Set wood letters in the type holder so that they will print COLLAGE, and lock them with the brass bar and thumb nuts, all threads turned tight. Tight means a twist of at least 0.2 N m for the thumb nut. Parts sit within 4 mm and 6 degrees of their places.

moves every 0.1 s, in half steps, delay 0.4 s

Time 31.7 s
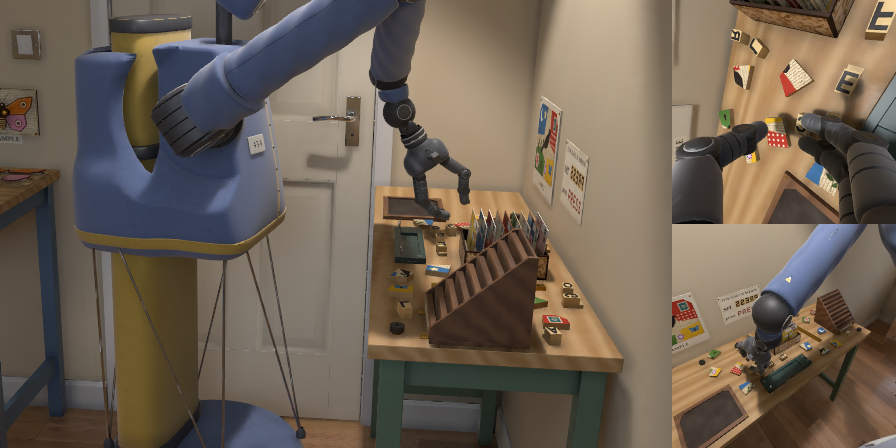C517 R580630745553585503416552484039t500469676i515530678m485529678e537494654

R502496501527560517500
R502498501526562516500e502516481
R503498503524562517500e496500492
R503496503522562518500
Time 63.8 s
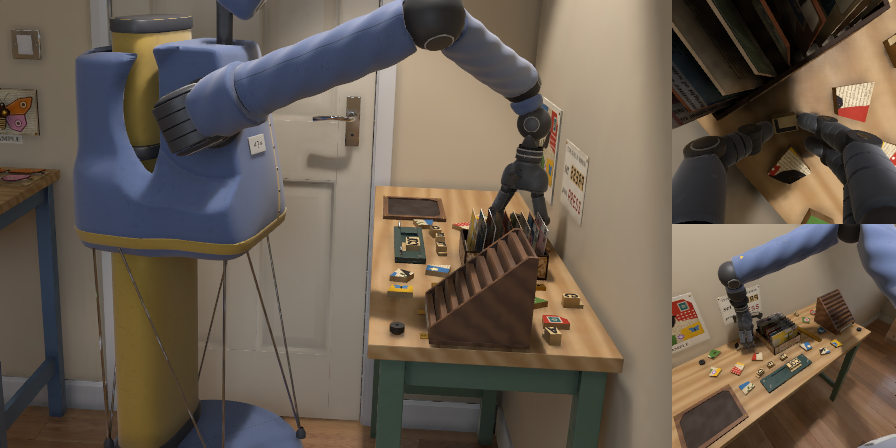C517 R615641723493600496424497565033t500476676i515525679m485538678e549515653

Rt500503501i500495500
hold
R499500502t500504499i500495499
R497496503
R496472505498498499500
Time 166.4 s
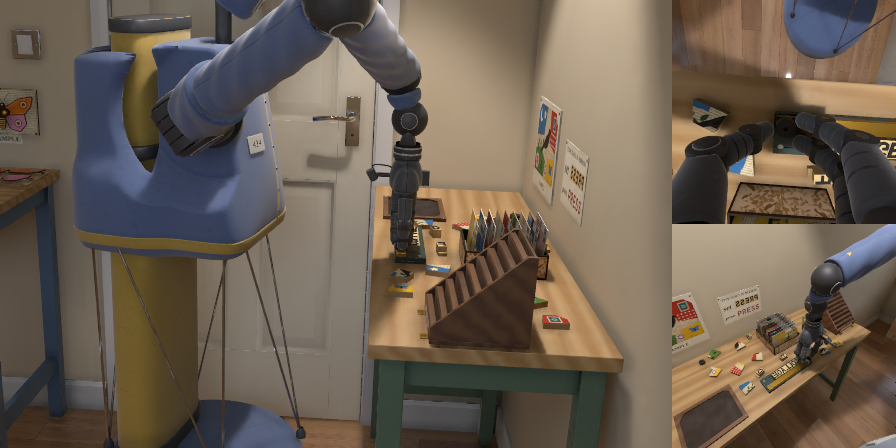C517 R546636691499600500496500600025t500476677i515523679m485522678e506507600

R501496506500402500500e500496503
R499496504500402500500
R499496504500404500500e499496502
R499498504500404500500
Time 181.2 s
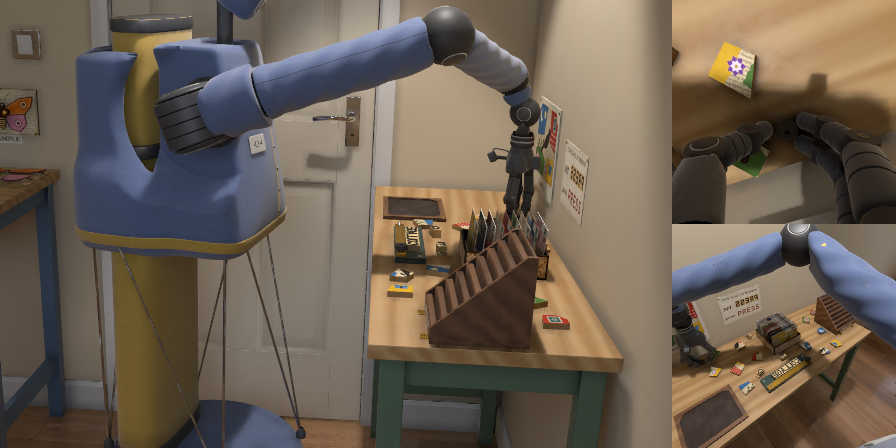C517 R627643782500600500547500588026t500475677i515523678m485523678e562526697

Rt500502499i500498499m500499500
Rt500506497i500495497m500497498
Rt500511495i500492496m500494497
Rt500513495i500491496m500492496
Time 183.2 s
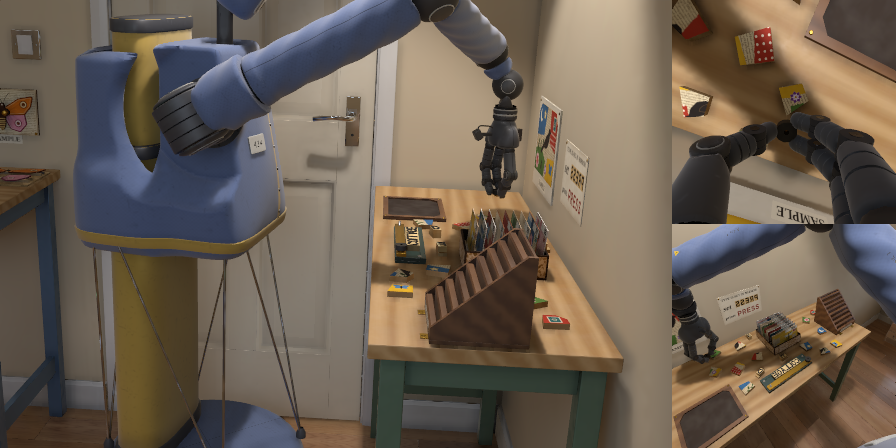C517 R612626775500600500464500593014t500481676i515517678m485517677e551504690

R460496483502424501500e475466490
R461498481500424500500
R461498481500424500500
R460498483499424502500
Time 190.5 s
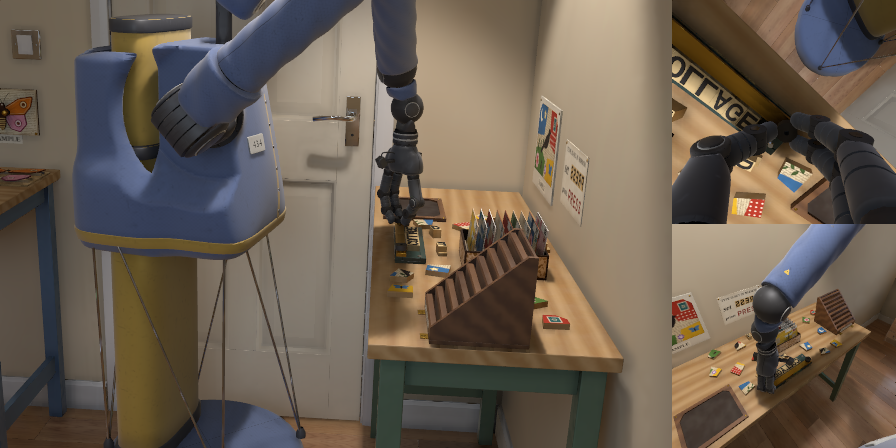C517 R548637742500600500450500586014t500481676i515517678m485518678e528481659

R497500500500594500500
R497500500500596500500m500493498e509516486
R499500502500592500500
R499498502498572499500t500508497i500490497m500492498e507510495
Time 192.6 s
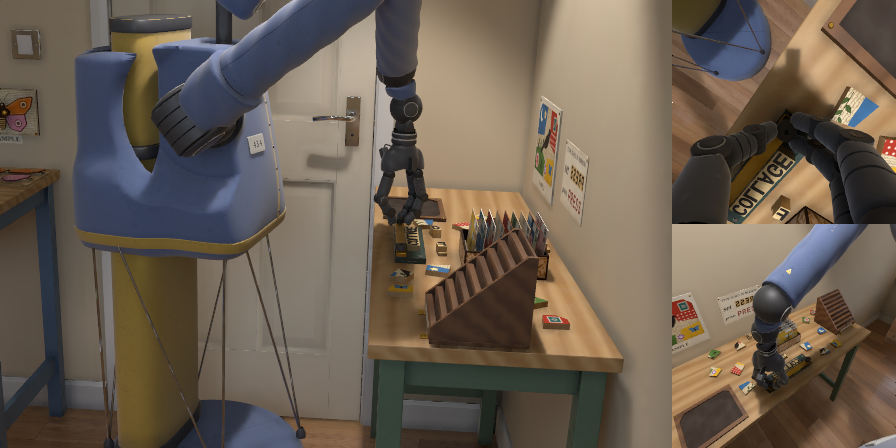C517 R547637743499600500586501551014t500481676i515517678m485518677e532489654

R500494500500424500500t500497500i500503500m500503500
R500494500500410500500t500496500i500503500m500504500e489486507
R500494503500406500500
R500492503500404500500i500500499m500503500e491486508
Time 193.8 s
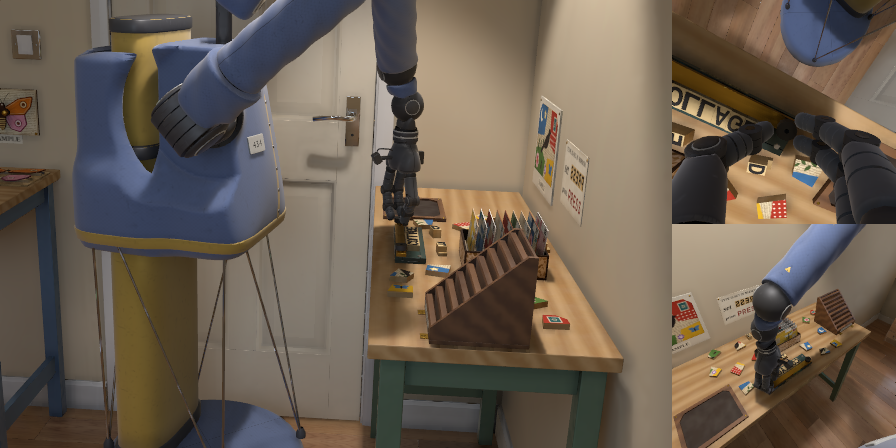C517 R548636742499600500456500590025t500476677i515523678m485523678e528482658

R499498504500404500500e493488515
R499498504500404500500
R499496504500404500500e491488514
R499498504500404500500
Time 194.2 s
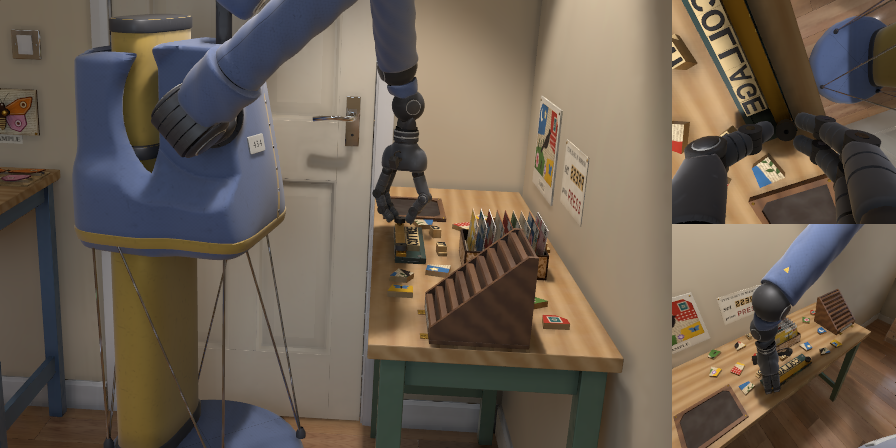C517 R549636742499600500408499539025t500476677i515523678m485523678e526479661

R496498505501406498500e493488515
R497498503501404498500
R497498503500404500500e493488515
R497498503500404500500
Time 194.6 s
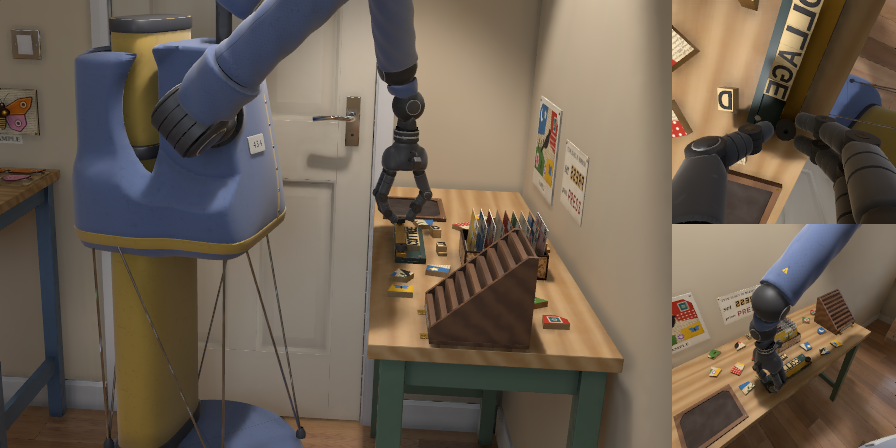C517 R549636743499600500405499468025t500476677i515523678m485523678e524476664

R497498503500406500500e491490514
R496498502500404500500
R496498502500404500500e490488515
R496498502500404500500
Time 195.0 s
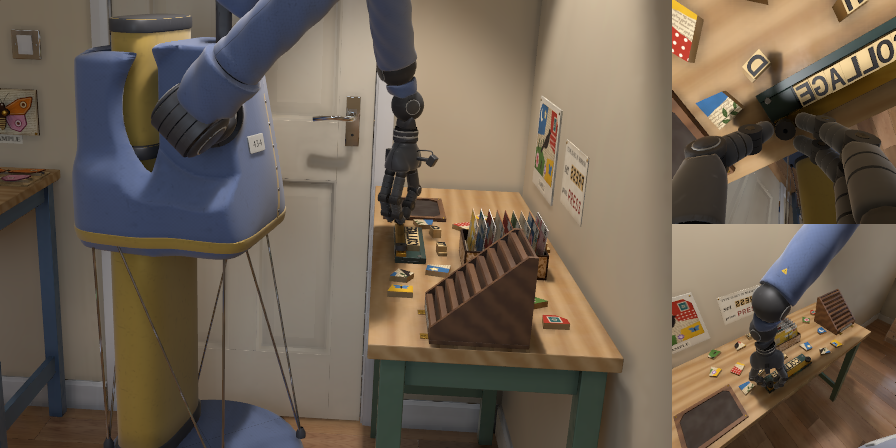C517 R549636743499600500450500414025t500476677i515523678m485523678e522473668

R496498502500404500500e491490514
R497500500500404500500
R497500500500404500500e494492513
R497502500500406500500
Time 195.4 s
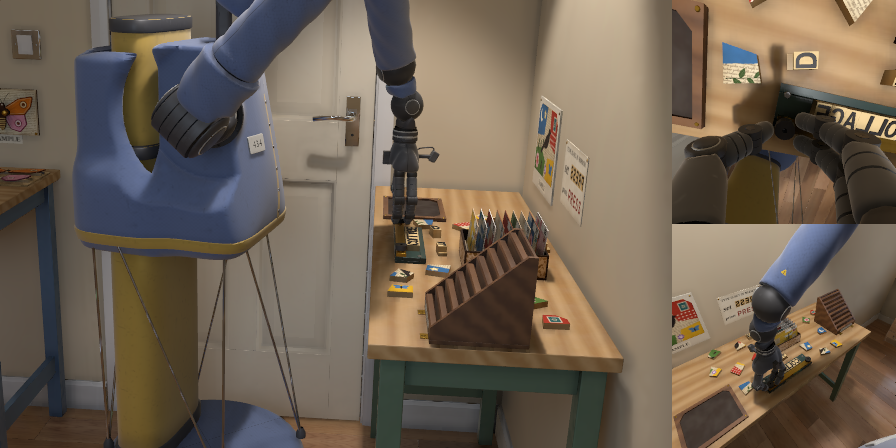C517 R548636743499600500519500402025t500476677i515523678m485523678e520470671

R497504500500404500500e495492516
R497504500500412500500
R499502502500434500500
R499502502500458500500e501500506
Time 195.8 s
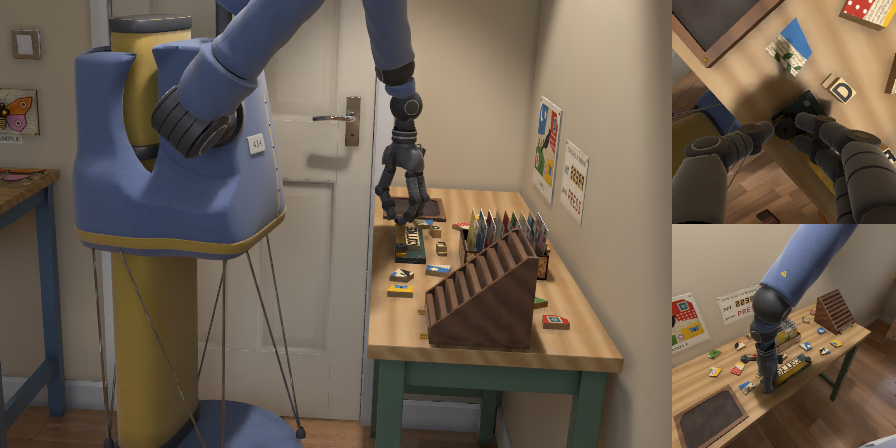C517 R548636743499600500579500438025t500476677i515523678m485523678e518468675

R499502502500480500500
hold
hold
R499498502500508500500t500504500i500497500m500498500
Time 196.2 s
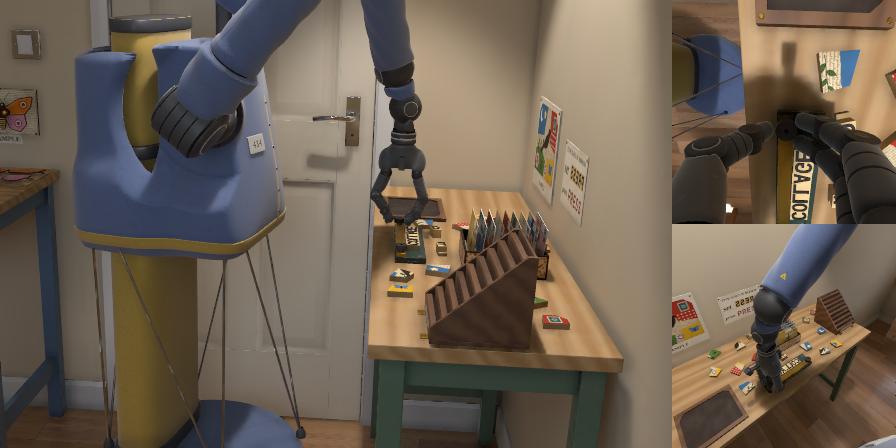C517 R547637743500600500600500496025t500476677i515523678m485523678e517466678

R500498503500518500500t500505500i500496500m500496500
R499498504500536500500i500495500e507504495
R499498504500556500500t500501500m500496500e513512485
R499498504500576500500t500507497i500496498m500497499e532536451
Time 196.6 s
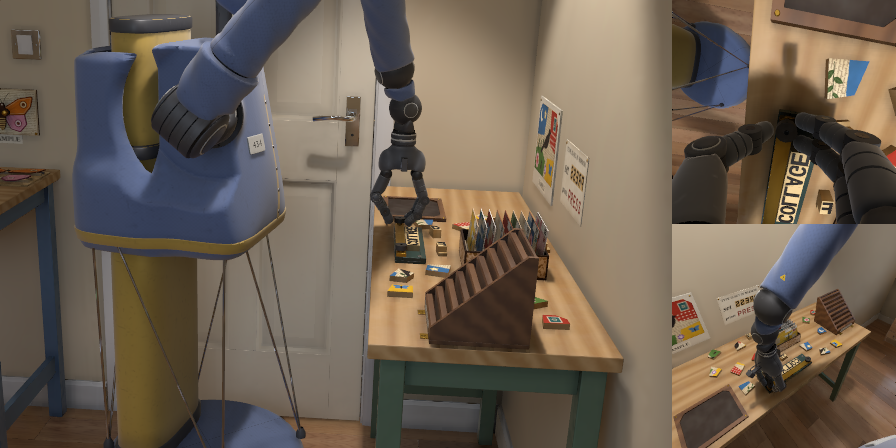C517 R547638743500600500600500505025t500476677i515523678m485523678e517466679

R500500503500590500500t500515494i500490496m500491497
R500500503500594500500t500520491i500487495m500488495
R502498504498596499500
R502498504498596499500t500520492i500488496m500489496e510514488
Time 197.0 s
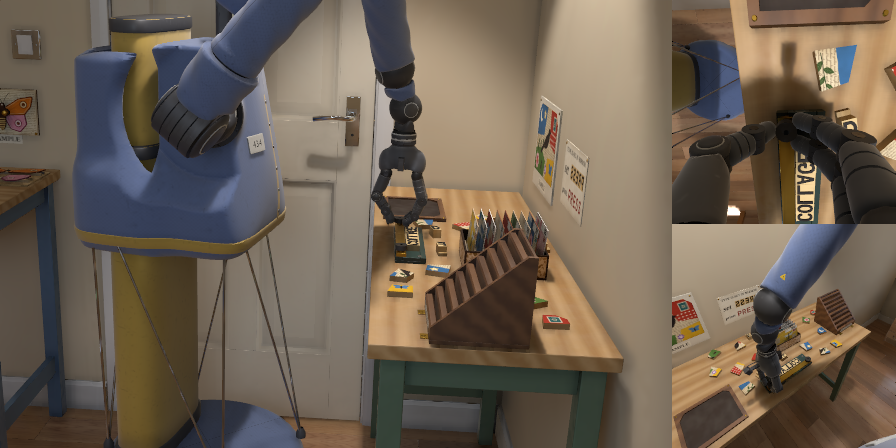C517 R547638743499600500598500479018t500479677i515519678m485519678e518467677

R502496501498596499500t500519492
R502496501500596500500e509514486
R502498501500596500500t500518493
R502498501500596500500t500516493i500489496m500490496e510516485
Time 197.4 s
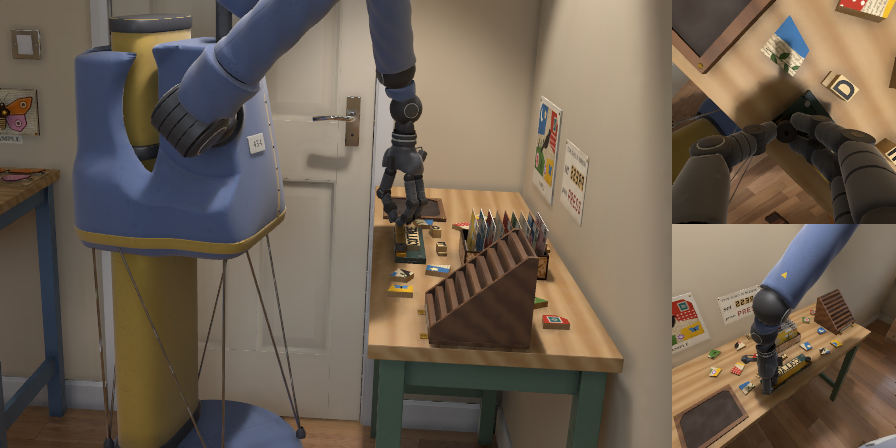C517 R548638744500600500562501421014t500481676i515517677m485517677e523474669

R503498500500596500500t500515494i500490496m500491497
R501496498497598500500e510514485
R501496498497598500500t500514494i500491497m500492497
R500498500500596500500e510514485
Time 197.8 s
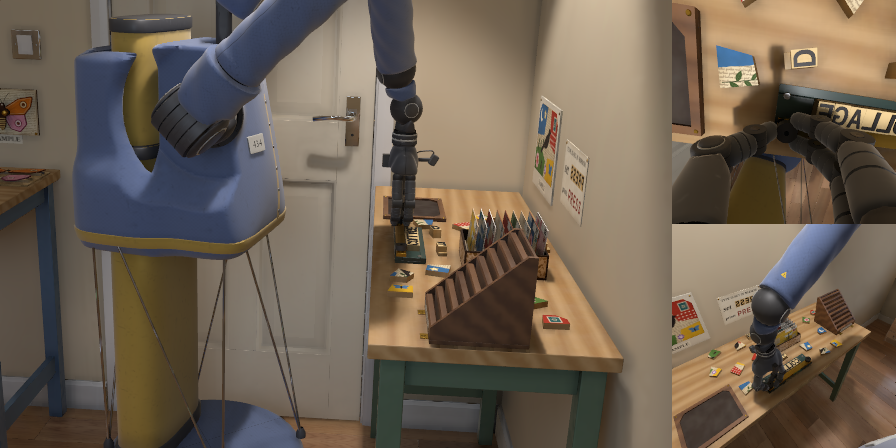C517 R548638744500600500495500400013t500482676i515517677m485517677e525476666

R500498500500596500500t500513495i500492497
R498498499498596499500m500492497e509514486
R498498499498596499500
R498498499500596500500e508516484
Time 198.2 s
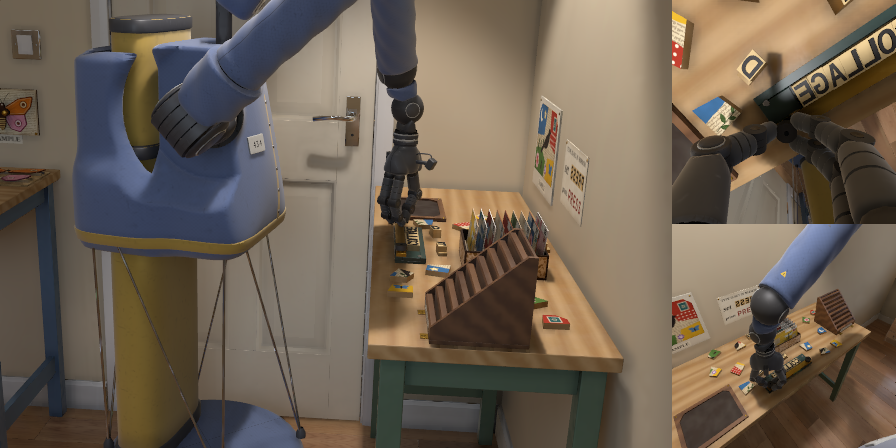C517 R549638744500600500430499429014t500481676i515517677m485517677e527480663

R498498499500596500500
R498496499500596500500e507516485
R497496500500596500500
R497498500500596500500e507514488
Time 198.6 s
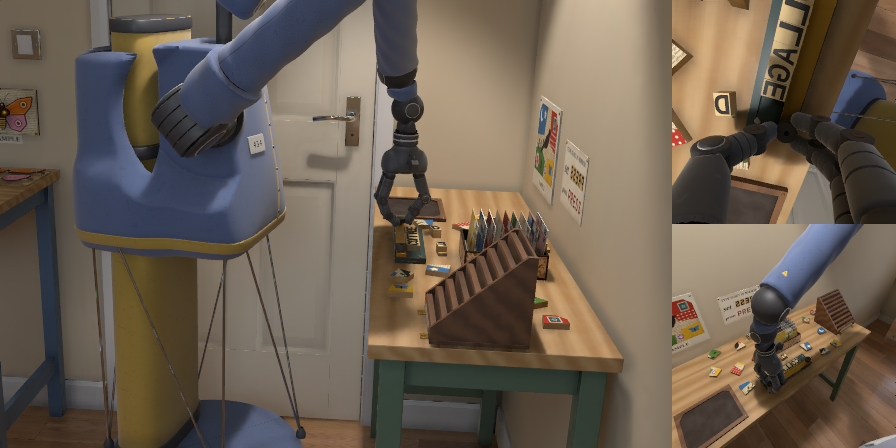C517 R549638743500600500400500492014t500481676i515517677m485518677e529482660

R497498500499596502500
R496496502499596502500e507514488
R496498502498598499500
R496498502498596499500e507516488
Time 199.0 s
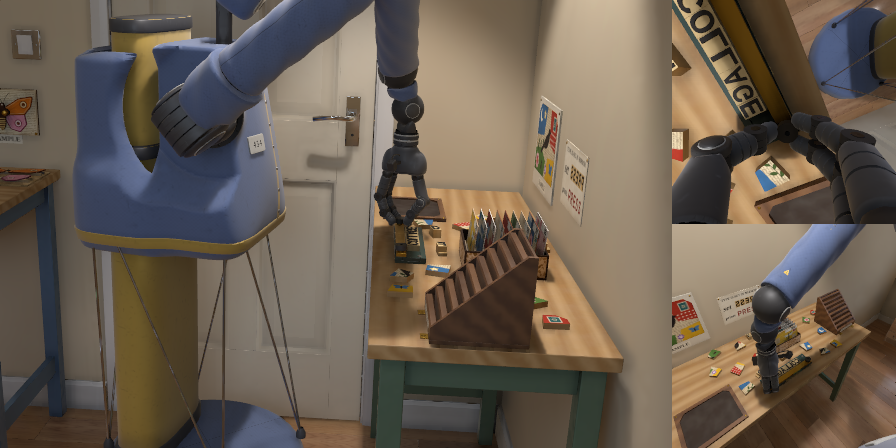C517 R549638743500600500420500560014t500482676i515518677m485518677e531486656

R497496503500596500500
R497496503500596500500e507514488
R497496503500596500500
R497496503500596500500e506514489
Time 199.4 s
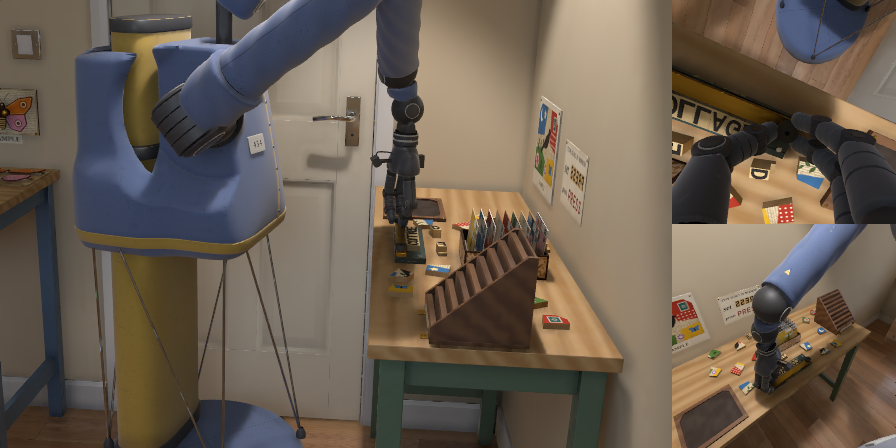C517 R548638742500600500480500598014t500482676i515518677m485518677e532488654

R499498504500586500500
R499496504500568500500
R500496503500544500500e501506496
R500498503498520499500
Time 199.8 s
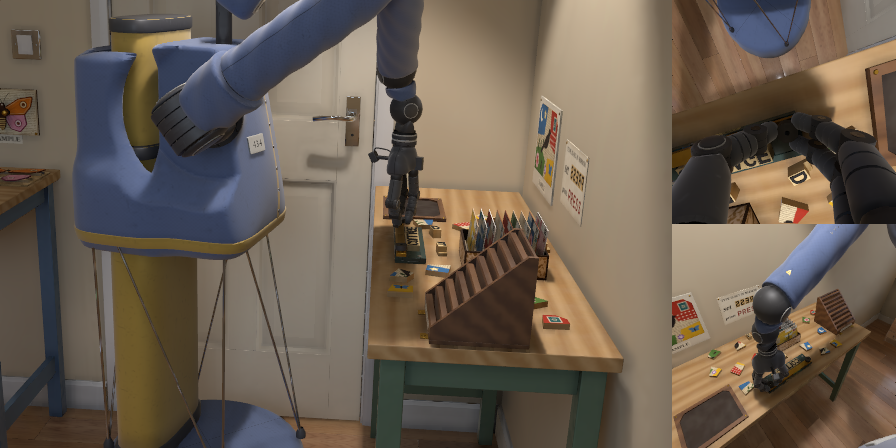C517 R548638742500600500549500587014t500482676i515518677m485518677e534491652

R500496503
hold
hold
R502496501500492500500t500506498i500495499m500496499
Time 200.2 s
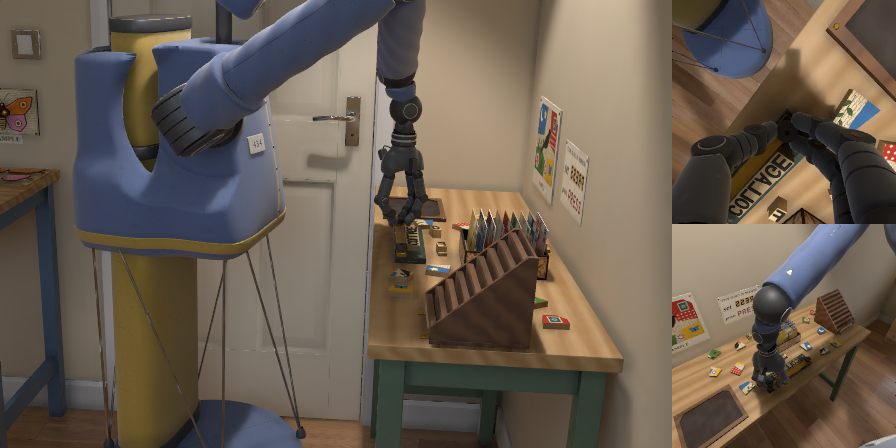C517 R547638743499600500586500552014t500482676i515518677m485518677e535494651

R502496501500482500500t500501500i500499500m500499500
R500494500500464500500t500499500i500501500m500501500
R500492500500444500500t500498500i500503500m500503500e493490499
R500490500500422500500t500497500m500504500e489484504
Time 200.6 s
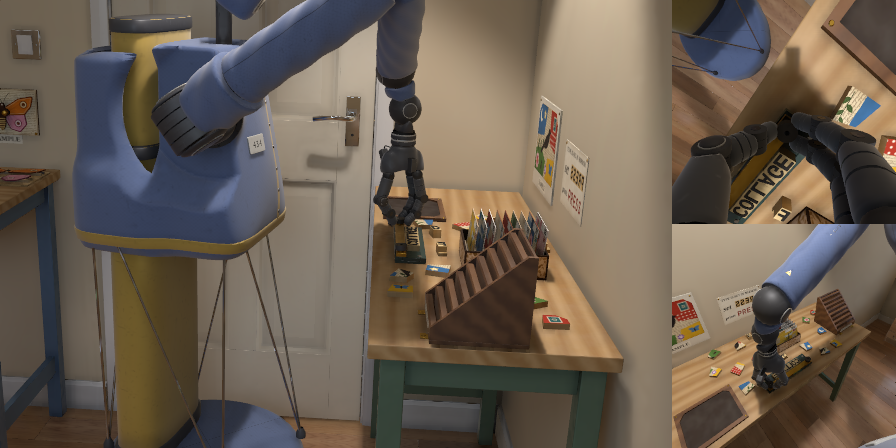C517 R547638743500600500587500550014t500482676i515518677m485518677e535493651

R499490502500408500500t500498499i500502499m500503500e489484504
R499494502500404500500e489488504
R502494501500404500500
R502494501500404500500t500499500m500499500e492486506
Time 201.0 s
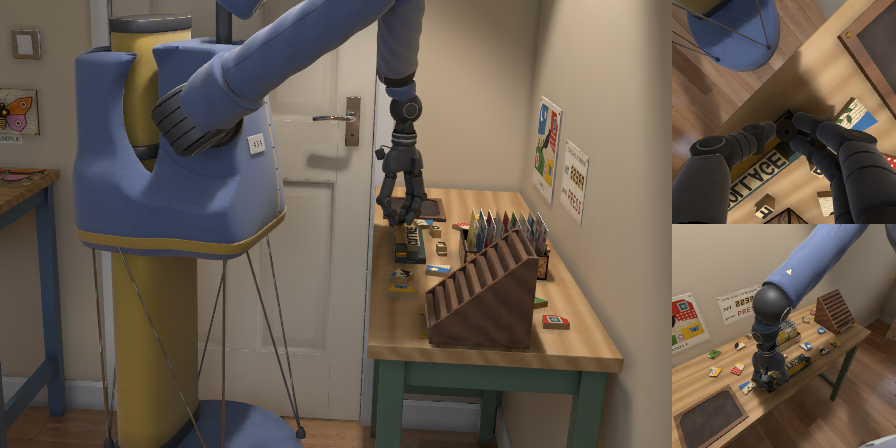C517 R548638742500600500572500570018t500480677i515520678m485519677e534492651

R502496501500404500500t500498500m500500501
R500498503500404500500i500500501e494488508
R500498503500404500500
R502496504500404500500e492488509
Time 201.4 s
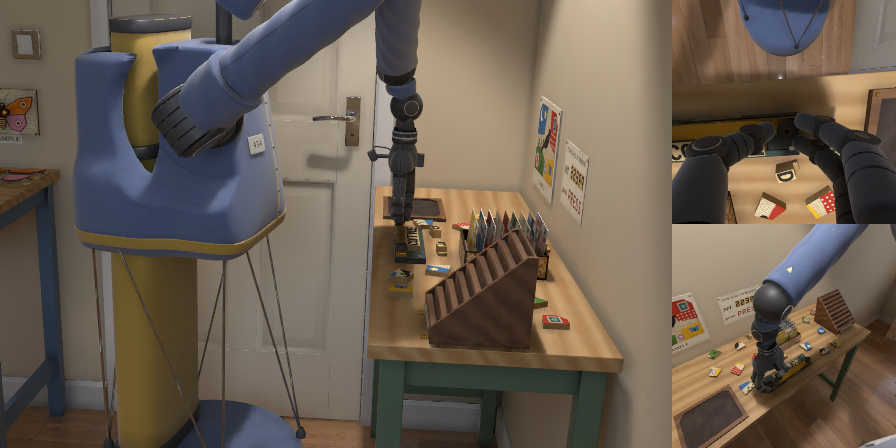C517 R548636742499600500510500600022t500478676i515522677m485522677e531489653

R499498504500404500500t500500501m500501500
R499498504500404500500e493488512
R499498504501404498500
R499498504501404498500e493486512
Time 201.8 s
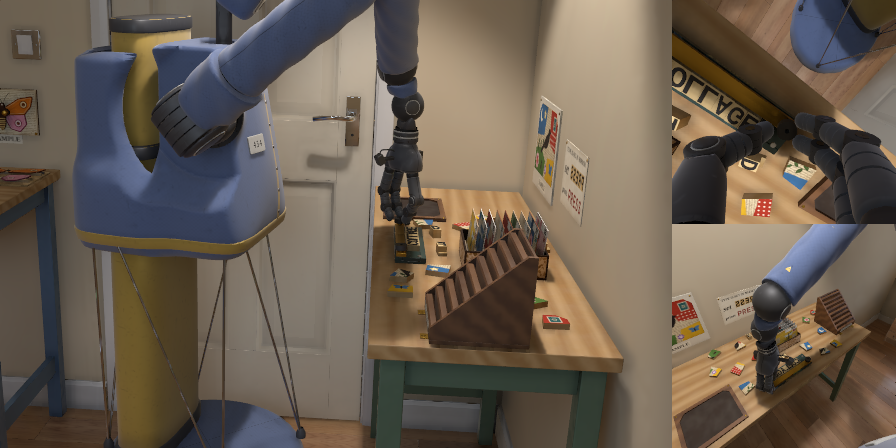C517 R548636742499600500442500581024t500476676i515523678m485522678e530486655

R499498504500404500500i500501500
R499498504500404500500
R499498504500406500500e493490512
R497498503500404500500
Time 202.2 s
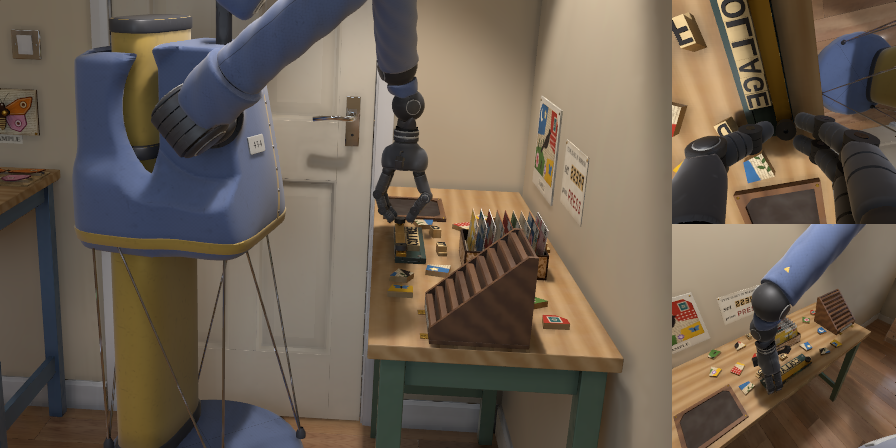C517 R549636743499600500403499522025t500476677i515522678m485523678e528483658

R496496505500404500500e490486515
R497498503501404498500
R497498503501404498500e493488512
R497498503500404500500
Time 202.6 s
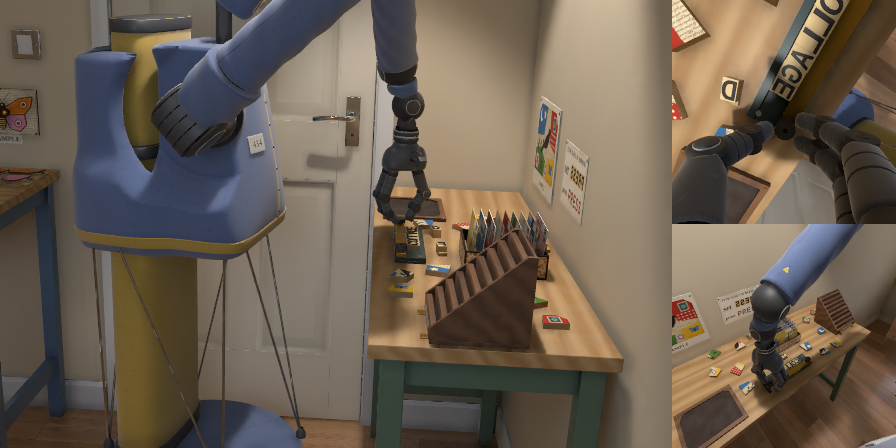C517 R549636743499600500412499453025t500476677i515523678m485523678e527480661

R497498503500402500500e491488514
R496498502500404500500
R496498502500406500500e490488512
R496498502500404500500
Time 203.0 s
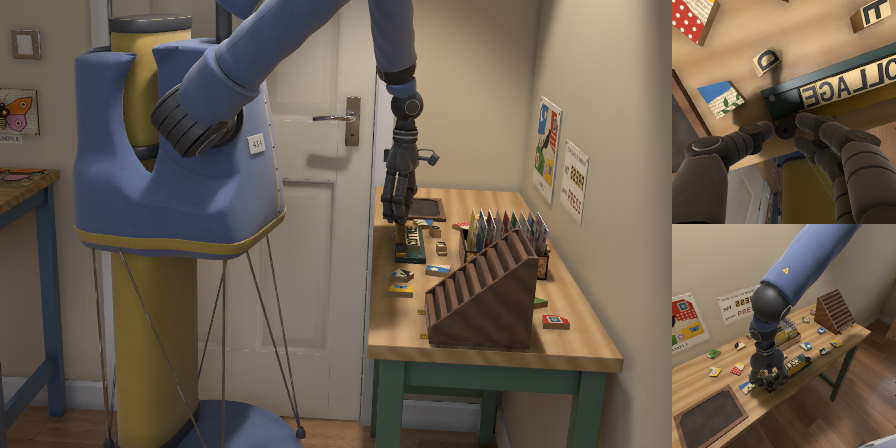C517 R548636743500600500464500407025t500476677i515523678m485523678e525476664

R496500502500404500500e493490512
R497502500500404500500
R497502500500404500500e496492512
R498502499500406500500
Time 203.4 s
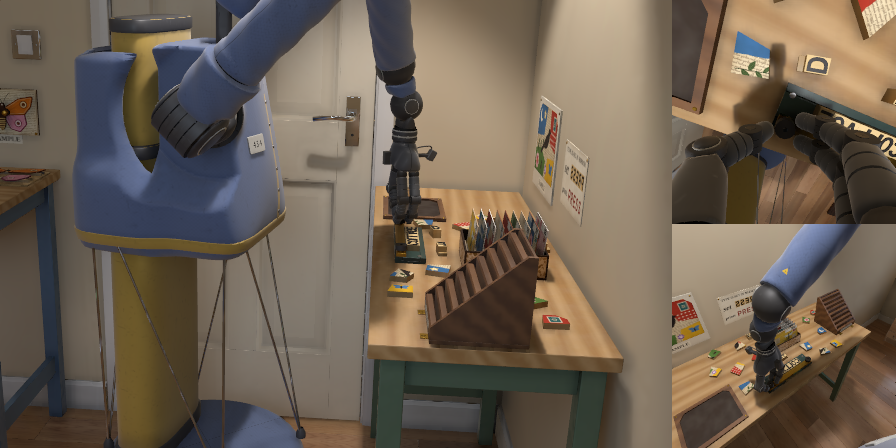C517 R548636743499600500535500406025t500476677i515523678m485523678e522473667

R497502500500414500500e496494512
R499504502500432500500
R499502502500458500500
R499500502500482500500
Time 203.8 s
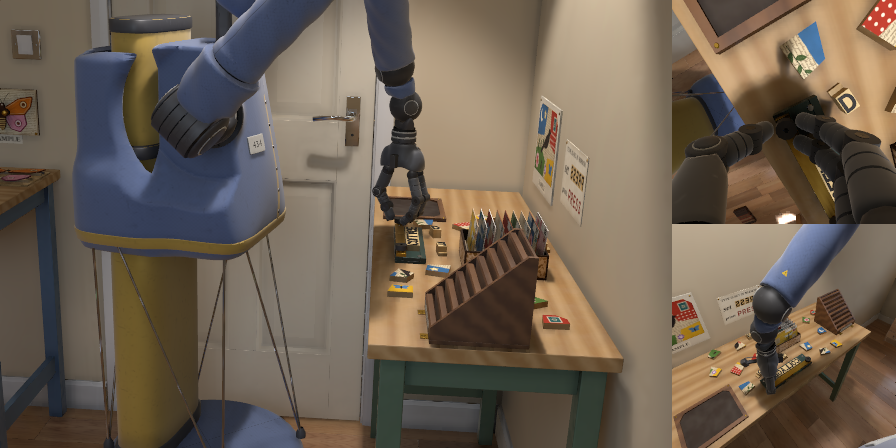C517 R547637743499600500588500453025t500476677i515523678m485523678e521471670

R499500502500496500500
hold
hold
hold
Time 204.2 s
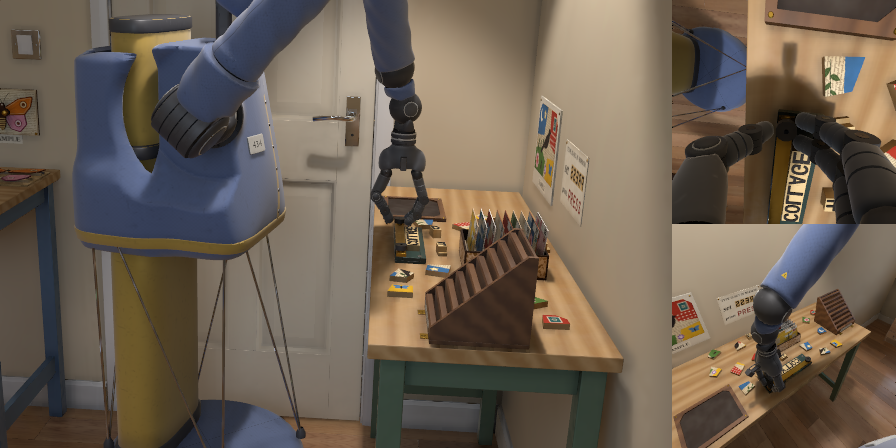C517 R547637743500600500600500502025t500476677i515523678m485523678e520470673

hold
R497496503
hold
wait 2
R500498503500506500500t500505500i500495500m500495500
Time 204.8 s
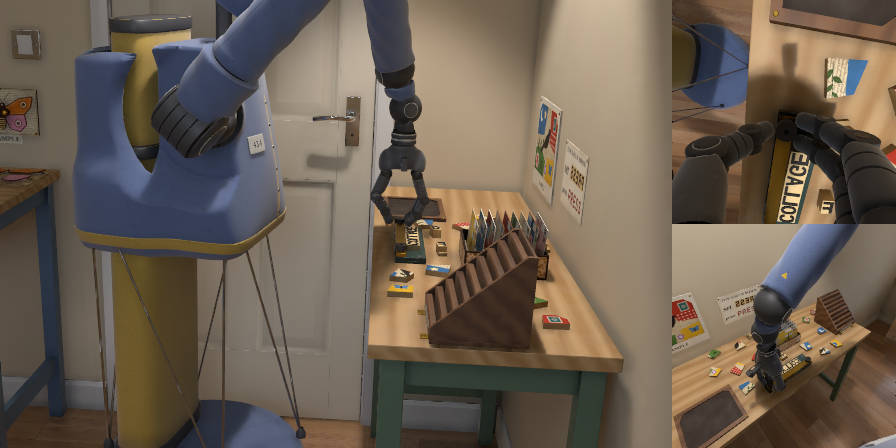C517 R547638743500600500600500504025t500476677i515523678m485523678e520470673

R500498503500516500500
R499498504500536500500i500495500m500495500e506504499
R499500504500556500500t500507497i500495498m500495498
R499498504498576499500t500511495i500493497m500492497
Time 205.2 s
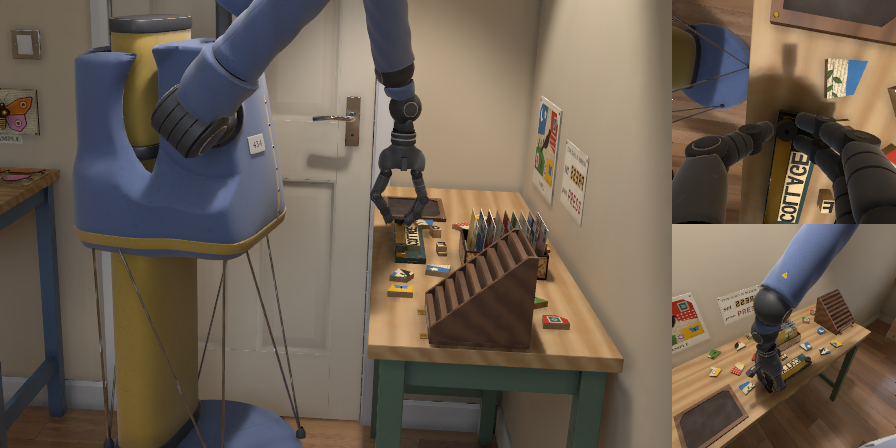C517 R547637743500600500600500503025t500476677i515523678m485523678e520470673

R500498503498588499500t500509496i500495498m500494497e510514488
R502498504500594500500m500494498
R502496504500596500500t500511496i500494498m500492497e510514485
R502498504500598500500t500513495i500492497m500491497
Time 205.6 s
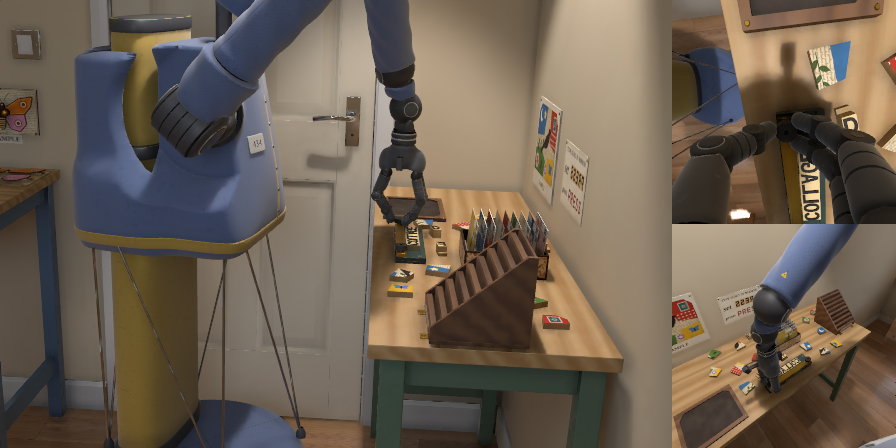C517 R547638743499600500596501471016t500481676i515518678m485519678e521471672

R502498504500598500500e511514486
R502496501500596500500t500513495i500491497m500490496
R502496501498596499500i500492497e510514485
R502498501498596499500m500490497
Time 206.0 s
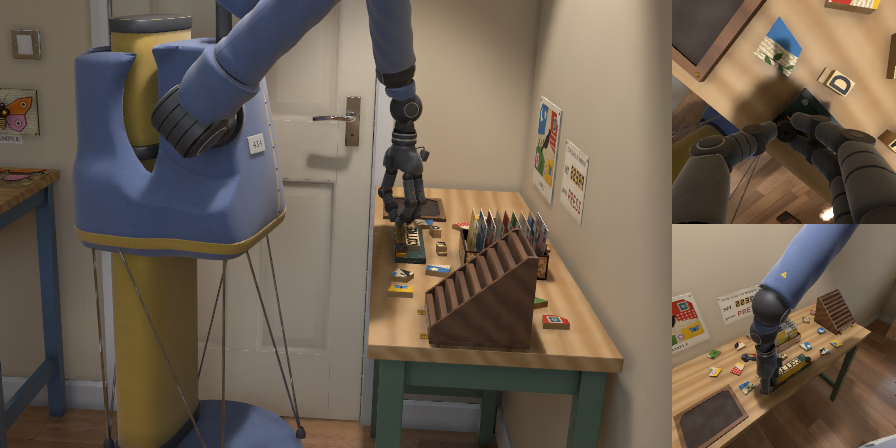C517 R548638744500600500554500416014t500481676i515517677m485518678e523474669

R502496501500598500500t500512496i500493498m500491497e510514485
R502496501500596500500
R500498500500594500500e510516485
R500498500500596500500t500510496i500493498m500492497
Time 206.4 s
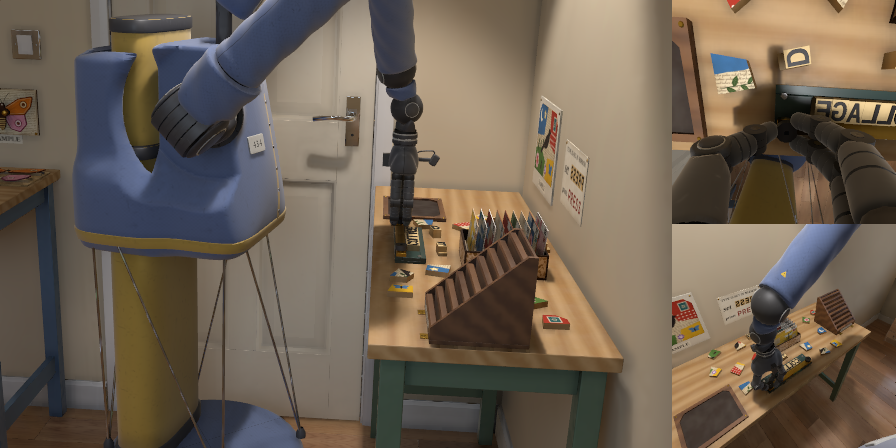C517 R548638744500600500485500401014t500481676i515517677m485518677e525476666

R500496500500596500500t500508497i500495498m500493498e508516484
R500496500498596499500t500507497i500496498m500494498
R499498502497598500500e510514485
R499498502500596500500t500506498i500496499m500494498
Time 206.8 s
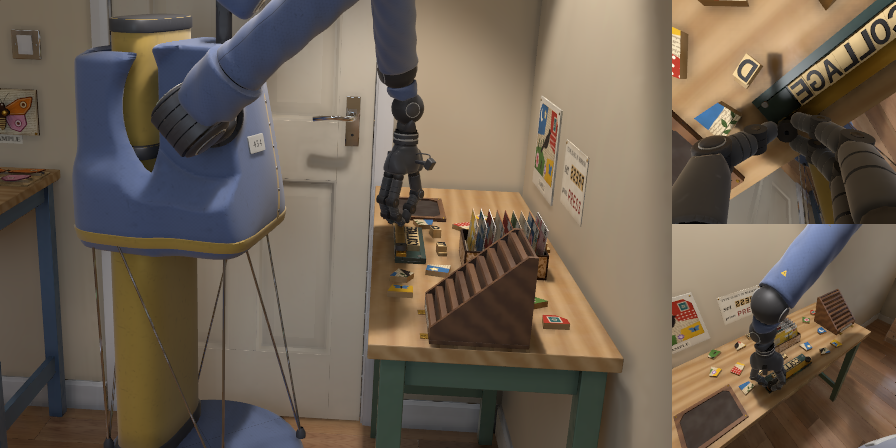C517 R549638744500600500424500435014t500482676i515517678m485518678e527479663

R497496500500596500500e507516482
R497496500500596500500t500508497i500494499m500493498
R499498502500596500500e507514488
R499498502500596500500t500508497i500495498
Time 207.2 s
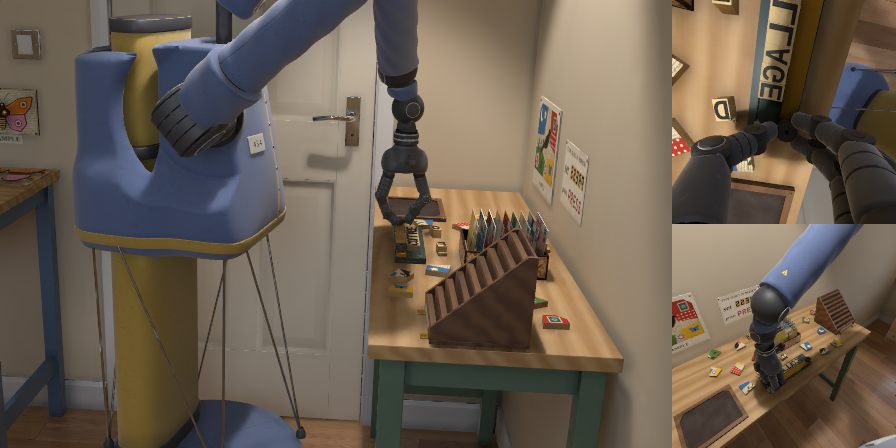C517 R549638743500600500400500502015t500481676i515518677m485518678e529482660

R497496503500596500500t500506497i500496498m500494498e507514488
R497498503500596500500t500506498m500495498
R497498503500596500500t500505498i500497499e507516488
R497496503500598500500t500507498i500496499
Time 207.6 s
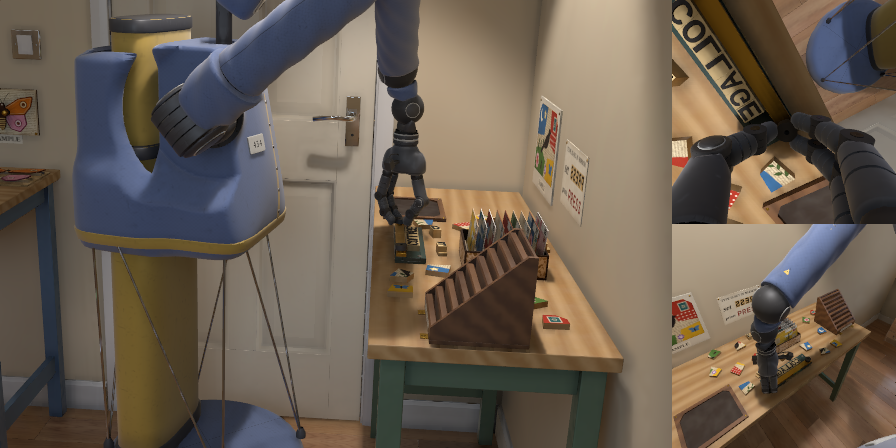C517 R549638743500600500426500567015t500481676i515518678m485518678e531486656

R497496503500596500500t500509497i500495499m500494498e507516488
R497498503500596500500
R497496503500596500500t500508497e506516492
R497496503500598500500i500497499m500495499
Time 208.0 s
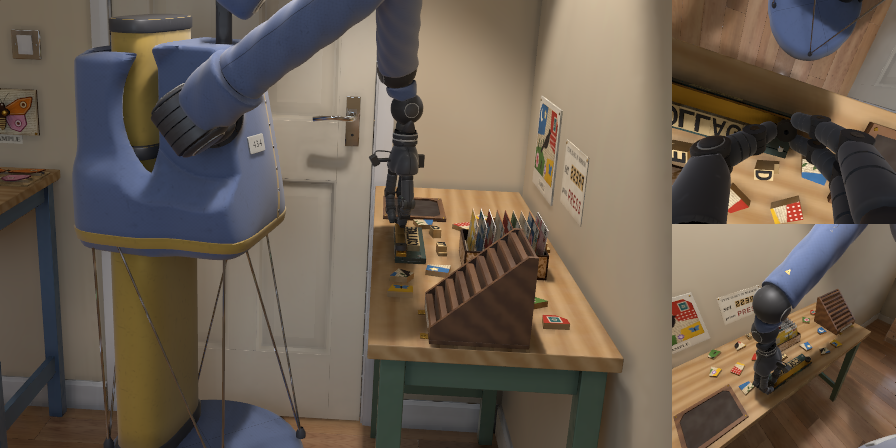C517 R548638742500600500489500599015t500481677i515518678m485518678e532488654

R499498504500586500500t500506498m500496499e506514492
R499498504500566500500i500498499
R499496504500544500500t500505498m500497499
R499498502500520500500i500499499m500498499
